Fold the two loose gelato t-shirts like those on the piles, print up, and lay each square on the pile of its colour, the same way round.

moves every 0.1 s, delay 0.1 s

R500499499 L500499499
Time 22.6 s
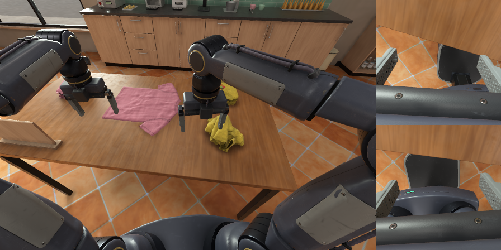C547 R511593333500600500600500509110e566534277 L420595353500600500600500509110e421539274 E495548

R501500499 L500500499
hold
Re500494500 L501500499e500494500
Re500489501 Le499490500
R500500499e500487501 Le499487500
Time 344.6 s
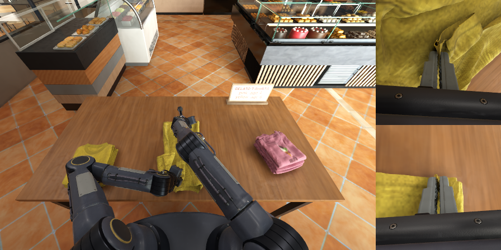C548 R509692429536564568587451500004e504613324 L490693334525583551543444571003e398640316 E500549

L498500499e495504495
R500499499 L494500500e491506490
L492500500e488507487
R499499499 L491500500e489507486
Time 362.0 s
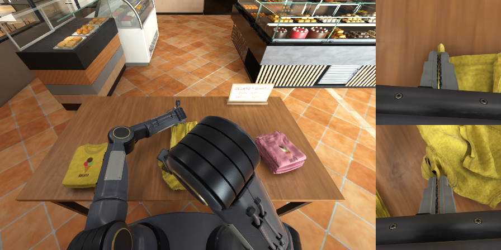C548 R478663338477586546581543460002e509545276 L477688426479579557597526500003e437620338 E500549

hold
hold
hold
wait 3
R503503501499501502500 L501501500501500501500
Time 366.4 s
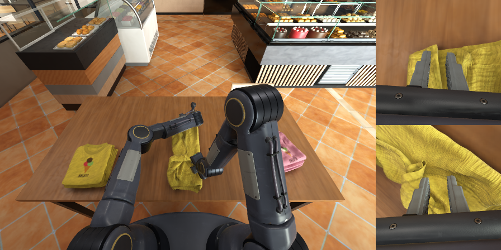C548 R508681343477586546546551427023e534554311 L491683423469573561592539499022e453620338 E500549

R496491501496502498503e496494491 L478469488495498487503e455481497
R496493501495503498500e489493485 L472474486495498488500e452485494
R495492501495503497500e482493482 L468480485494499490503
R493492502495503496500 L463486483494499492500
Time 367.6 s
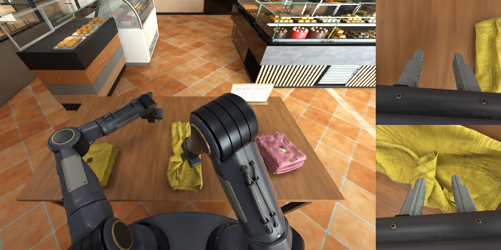C548 R501674348492596528541528413035e515549294 L450664405496591542600504500044e402606323 E500549

R491500505494504497504 L463495479494500497500e475500479
R491500506493505497500 L464496476493500499500e477496478
R490502506492505497500 L467496474493500500500e480495479
R490502507492505498500 L468496472493500500500e481495478
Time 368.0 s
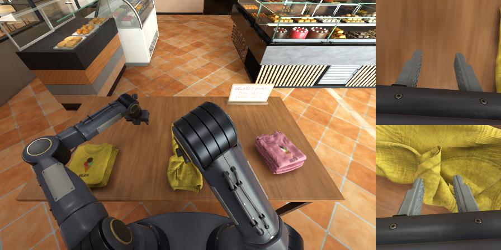C548 R497675350498598519536518409039e508553293 L434663396500594534600500499043e391605314 E500549

R490503507493505498503 L470496471494500500500e482495478
R491503507494504498500 L473497472494500500500e485495480
R491503506494504498500 L477497474494500500500e487495481
R493504505495503498500 L482499477495500500500e489497483
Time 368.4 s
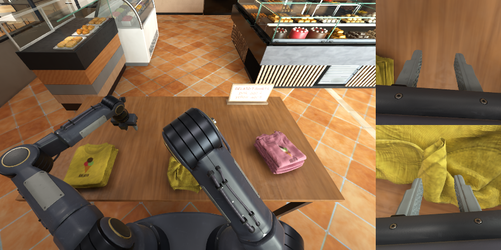C548 R493676354502600508531507405042e503559296 L422661385501597525600500499043e383602304 E500549

R494503504496502498500 L485498480496500500500e491498486
R495502503497502499500 L489499485
R497501502498502500500 L492499489498500501500
R499501501499501500500
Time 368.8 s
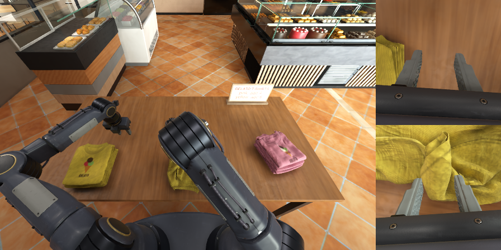C548 R490677356505600502527501404042e500564298 L416661378501598521600499499043e379601297 E500549

L500499497
hold
hold
R498504502496500500500
R496509504493500500500
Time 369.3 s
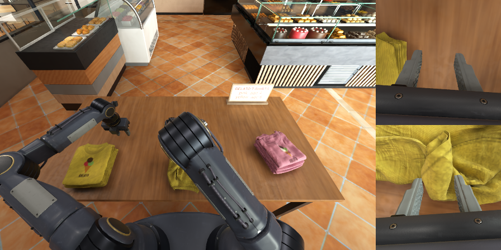C548 R490678356505600502527500404042e499565299 L415662377500598519600500499043e379601296 E500549

R495513507491500500500
R494514507489500500500
R494514507490500500500
R495512505491500500500
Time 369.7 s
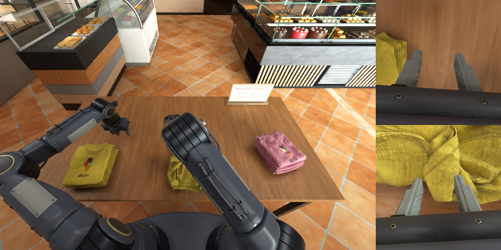C548 R487683359505599489527488404042e500573307 L415662377500598519600500499043e379601297 E500549

R497506502
hold
hold
hold
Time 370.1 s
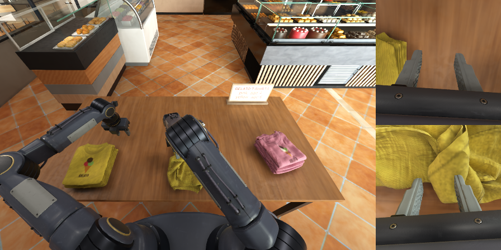C548 R486686360506598481527480406042e500580312 L415661377500598520600500499043e379601296 E500549

R501502500
R501505500499500500500
R500508499
R500509499499500500500
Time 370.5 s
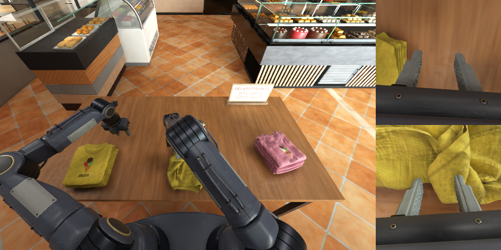C548 R486687360506598480527480406042e500582313 L415661377500598520600500499043e379601296 E500549

R500508499
R501507499499501500500
hold
R501501499500500500500
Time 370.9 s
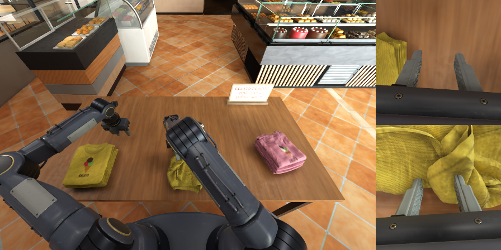C548 R485691360506598479526479406042e500584314 L415661377500598520600500499043e379601296 E500549

hold
R500499499500500500493
R500499499500500500500
hold
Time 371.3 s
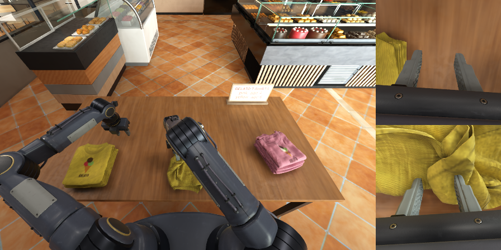C548 R485691360506598479526478406042e500584314 L415661377500598520600500499043e379601296 E500549

hold
hold
hold
R501499500500500500495
R501499500499500500500
